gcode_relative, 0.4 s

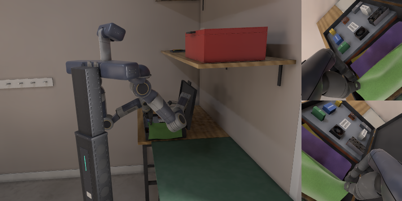R 569 -119 129, -1 2 -100, 66 76 1, 0, tips 15 38 125, 20 51 126, 6 45 62, -10 43 56, -22 41 51. L 422 28 130, 3 -3 -100, -82 -57 -1, 0, tips 17 -37 126, 17 -50 125, 6 -45 63, -10 -43 56, -22 -42 51. Base. Camera -807 -1078 721, 72 65 -25, 66 -75 -4

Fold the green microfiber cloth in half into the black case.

T1 G91 G1 X10.0 Y9.9 Z-9.6 A-1.0 B0.7 C0.4 S0.4
T2 G91 G1 X8.9 Y9.5 Z-9.9 A-0.5 B0.9 C0.1 S0.0
